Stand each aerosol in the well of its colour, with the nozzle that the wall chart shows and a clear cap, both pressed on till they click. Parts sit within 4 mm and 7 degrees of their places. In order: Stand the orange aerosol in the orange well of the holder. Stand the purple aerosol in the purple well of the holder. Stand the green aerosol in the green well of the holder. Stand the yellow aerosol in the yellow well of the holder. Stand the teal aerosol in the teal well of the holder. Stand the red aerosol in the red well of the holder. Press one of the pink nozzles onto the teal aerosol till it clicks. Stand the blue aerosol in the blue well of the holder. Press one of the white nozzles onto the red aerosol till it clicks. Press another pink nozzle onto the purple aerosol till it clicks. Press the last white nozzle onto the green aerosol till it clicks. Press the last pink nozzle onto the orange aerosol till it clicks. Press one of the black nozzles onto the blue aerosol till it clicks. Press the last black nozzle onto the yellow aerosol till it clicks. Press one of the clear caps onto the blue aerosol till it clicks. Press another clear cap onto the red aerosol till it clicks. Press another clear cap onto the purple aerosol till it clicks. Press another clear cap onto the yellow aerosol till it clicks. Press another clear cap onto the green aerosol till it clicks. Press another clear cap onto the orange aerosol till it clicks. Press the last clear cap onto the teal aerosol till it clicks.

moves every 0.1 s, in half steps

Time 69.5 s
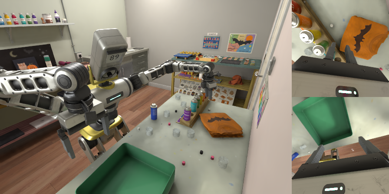C527 R458584331500600500437500422110e388540346 L607623472517599503514501401031e543578518

L472518397499516506500
L472518397499516506500
L472520395499516506500e520482438
L472520397499516506500
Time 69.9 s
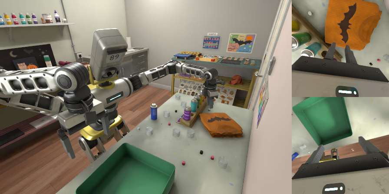C527 R458584331500600500437500422110e388540346 L601627450512599501502501400031e549574505

L474518397500516504500
L474520397498514504500
L472522397499514506500
L472522397499516506500
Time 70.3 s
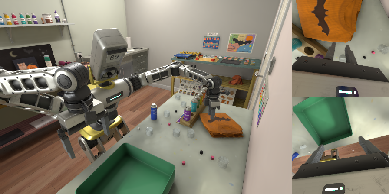C527 R458584331500600500437500422110e388540346 L595632427509600500491501400031e552574489

L474522397500516504500
L474524399500516504500
L472526399502516504500
L472526399501516506500
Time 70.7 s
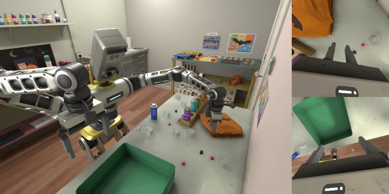C527 R458584331500600500437500422110e388540346 L589637405505600500479501402031e552577468

L474528399500514504500
L476530401500514504500
L476532413500512504500
L481532430500510502500
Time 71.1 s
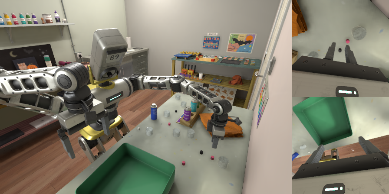C527 R458584331500600500437500422110e388540346 L583644384501600500468500405031e545584445

L492526459500506500500
L498520484
L502514498
L502510500500500500500
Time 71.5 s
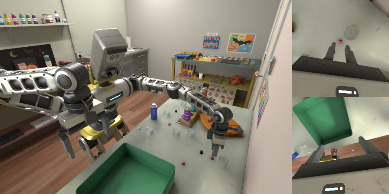C527 R458584331500600500437500422110e388540346 L582648378500600500466500406031e541588438

hold
hold
hold
hold
hold
